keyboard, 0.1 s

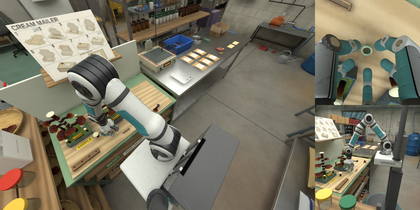R -364 798 319, 0 100 0, -98 1 -21, 48, tips 0 -32 147, 30 -10 146, 19 26 146, -19 26 146, -31 -10 146. Base. Camera 856, 0 81 58, 100 0 0

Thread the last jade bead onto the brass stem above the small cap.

> f2 x1 thumb 0 1 0 index -1 0 0 middle 0 -1 0 ring 0 -1 0
